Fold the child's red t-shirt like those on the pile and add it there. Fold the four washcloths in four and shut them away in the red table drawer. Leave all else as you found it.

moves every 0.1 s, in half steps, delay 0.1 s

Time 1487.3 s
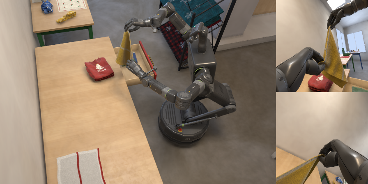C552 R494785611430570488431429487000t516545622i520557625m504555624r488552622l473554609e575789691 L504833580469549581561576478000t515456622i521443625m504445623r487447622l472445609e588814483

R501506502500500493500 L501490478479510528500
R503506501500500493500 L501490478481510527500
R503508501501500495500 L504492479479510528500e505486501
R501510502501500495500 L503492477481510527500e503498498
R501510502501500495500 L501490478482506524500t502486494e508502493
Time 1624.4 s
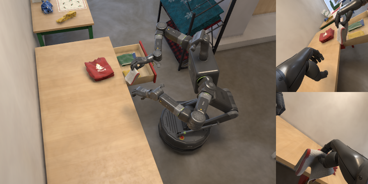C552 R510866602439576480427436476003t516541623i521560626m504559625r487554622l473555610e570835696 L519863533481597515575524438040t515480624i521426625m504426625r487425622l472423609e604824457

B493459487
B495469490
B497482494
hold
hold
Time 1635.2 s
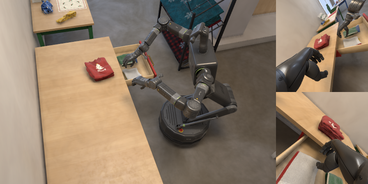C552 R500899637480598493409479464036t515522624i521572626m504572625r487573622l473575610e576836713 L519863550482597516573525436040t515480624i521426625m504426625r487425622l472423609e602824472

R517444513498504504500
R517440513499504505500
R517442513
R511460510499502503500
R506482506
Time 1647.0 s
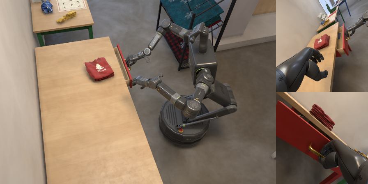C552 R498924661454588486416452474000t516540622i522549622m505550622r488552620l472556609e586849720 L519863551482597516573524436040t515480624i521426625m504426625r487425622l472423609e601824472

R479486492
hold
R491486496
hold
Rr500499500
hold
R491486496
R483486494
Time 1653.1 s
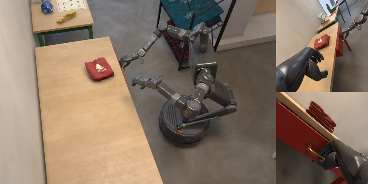C552 R485923656452587486417450475013t515531625i521561625m504556624r488562622l472564609e577850712 L519863550482597516573525436040t515480624i521426625m504426625r487425622l472423609e601824472

R501492502t500495500i500506500m500520501r500506500l500506500
R498488501t500499500i500501500m500516501r500501500l500502500
R497484499t500496500i500504500m500518501r500504500l500504500
R497478499m500517501
R500468500i500503500m499518501l500502500
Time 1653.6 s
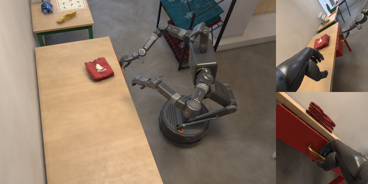C552 R486922657453587486417451475024t515527624i521566625m504566624r488567622l473569609e579849714 L519863551482597516573525436040t515480624i521426625m504426625r487425622l472423609e601824472

R500462500m499518502r500502500l500502500
R500458500l500501500e498462504
R503458501t500497500i500503500m500519502r500503500l500503500e499460505 Lt500503500i500498500m500498500r500498500l500498500
R508454502501498497500m500519502e501454506 L504496500
R513452502501498495500t500496500i500504500m500519502r500503500l500504500e505450509 L507496500i500497500m500497500r500497500l500497500
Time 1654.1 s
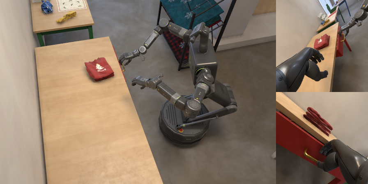C552 R487913657453587486417451475032t515524624i521570625m504573624r488571622l473572609e579841716 L519863551482597516573524436042t514482624i521425625m504425625r487424622l472422609e601824472

R522450501502498492500t500496500i500504500m500513501r500503500l500504500e507444508 L510492501t501503500i500497500m500497500r500497500l500497500
R532450502504500491500t500494500i500505500m500500501r500505500l500505500e515450514 L514494501
R534444503502500492500m500490500e526456522 L517492502t500505500i500496500m500496500r500496500l500496500
R538444501502500492500t500494500i500505500m500491499r500506500l500505500e529464522 L520492502t500503500i500498500m500498500r500498500l500498500
R535444500503498494500m500494499e526466517 L520492502t500505500i500495500m500495500r500495500l500496500
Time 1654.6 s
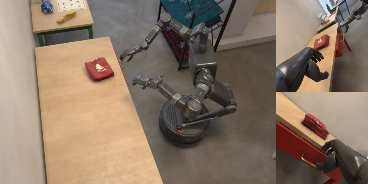C552 R493901657458590487414456473047t515517624i521576625m504583626r488576622l473579609e584829720 L522862551481597516573525436051t515486624i521420625m504420625r487419622l472417610e603824471

R534450499503498494500t500497500i500504500m500499500r500504500l500504500e526474517 L519492501t500502500i500498500m500498500r500498500l500498500
R530454496501500495500t500496500i500504500m500502500r500504500l500504500e525474515 L516492500500498500500t500505500i500494500m500494500r500494500l501498500
R529458497501500495500t500498500i500502500r500502500l500502500e521484513 L514492501500496500500t500502500i500498500m500498500r500498500l500498500
R526458497501500495500t500495500i500505500m500505500r500505500l500504500e521482513 L515492503500496500500t500506500i500494500m500494500r500494500l501496500
R526460497t500498500i500502500m500502500r500502500l500502500e521490513 L517496502500496500500t500502500i500499500m500499500r500499500l500497500
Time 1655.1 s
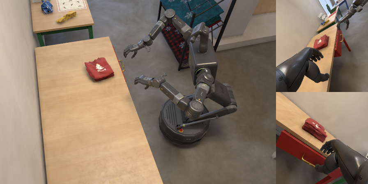C552 R500889657462592488412460472054t515512624i521582625m504582625r488582622l473585609e590824723 L526861551481597516574525437062t515491624i521415625m504415625r487414622l472413609e606824470

R525458495501502497500t500494500i500506500m500506500r500506500l500505500e517492509 L515492503500494500500t500506500i500494500m500494500r500494500l500495498
R525460495502502496500t500498500i500502500m500502500r500502500l500501500e518492511 L517494502500494500500t500502500i499499500m500499500r500499500l500498499
R525464495501502495500t500493500i500507500m500507500r500506500l500503499 L516496500500494500500t500506500i499494500m500494500r500494500l500494498
R524462493501500495500t500498500i500502500m500502500r500501500 L516492500500496500500t500502500i500498500m500498500r500498500l500499500
R525466492t500493500i500506500m500506500r500506500l499507498e513490506 L517494502500496500500t500506500i500494500m500494500r500494500l500495498
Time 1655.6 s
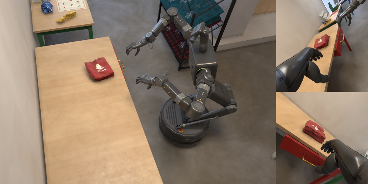C552 R506881656465593490411464473065t515507624i521587626m504587625r488588622l473587610e594822725 L529860551481597515576525440072t515497624i521410625m504410625r487409622l472407608e607823470

R524466493502502496500t500498500i500501500m500502500r500502500l499506498e513498506 L517494502500496500500t500502500i500498500m500498500r500498500l500499500
R524466493501502495500t500493500i500507500m500507500r500507500l499507497 L517494502500494500500t500506500i500494500m500494500r500494500l500495498
R523466491t500498500i500502500m500502500r500502500 L516492500500494500500t500502500i500498500m500498500r500498500l500498499
R523468491501500497500t500493500i499507500m500507500r500507500l499507497 L517494502500494500500t500506500i500494500m500494500r500494500l500495497
R523470491501502495500t500497500i499502500m500502500r500503500 L516494500t500502500i500498500m500498500r500498500l500498499
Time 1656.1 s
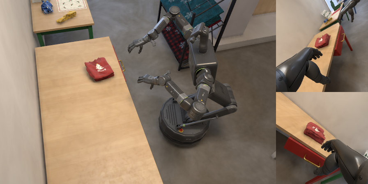C552 R511873654469595491409467473081t515499624i522595626m504595625r488595622l473592608e597820727 L533859552480597514579524443086t515504624i521402625m504403625r487402622l472402606e609824469

R522472490t500493500i500507500m500507500r500508499l499509496 L517494502500496500500t500506500i500495500m500494500r500494500l499494497
R522474490501502495500t500497500i500502500m500503500r500503499l499505498 L516494500500494500500t500502500i500498500m500497500r500497500l499496498
R522478490t501493499i500507499m500508500r500507500l499507496 L517494502500494500500t501506499i500495499m500494500r500494500l499494497
R519478489502500496500r500505500l500505497 L517494502500496500500l500496498
R514486492501500497500 L512496500
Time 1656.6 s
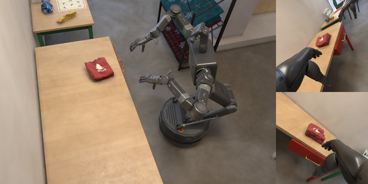C552 R517867652472596492408471474096t515491624i521603625m504604626r487604622l472601604e598816726 L537858552480597513581524447096t515511624i521396625m504395626r487394622l472398603e612824468

Lt500501500
Rt500499500r500501500
R501498502
hold
hold
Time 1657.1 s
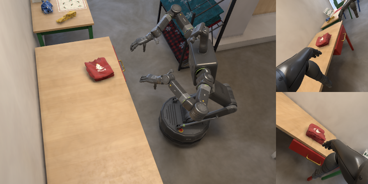C552 R518866651474596493407472474096t515487623i521605624m504606626r487607621l473602603e598816726 L537858552480597513582524448096t515512623i521394624m504394626r487393622l472395602e612824468

hold
R503496501
L503498498
hold
L503498501
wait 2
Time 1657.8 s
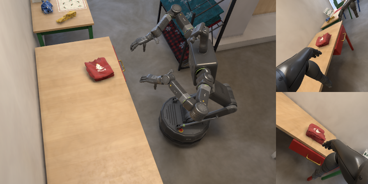C552 R518866651473596493407472474096t515488623i521605624m504606626r487607622l473602603e598816726 L538858551480597513582524448096t515512623i521394624m504394626r487393622l472395602e612824468

hold
hold
hold
hold
hold
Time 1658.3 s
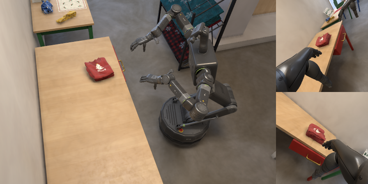C552 R518866651473596493407472474096t515488623i521605624m504606626r487607622l473602603e598816726 L538858552480597513582524448096t515512623i521394624m504394626r487393622l472395602e612824468

hold
hold
hold
hold
hold
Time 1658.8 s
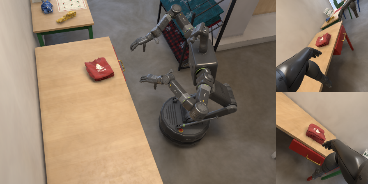C552 R518866651473596493407472474096t515488623i521605624m504606626r487607622l473602603e598816726 L538858552480597513582524448096t515512623i521394624m504394626r487393622l472395602e612824468

done
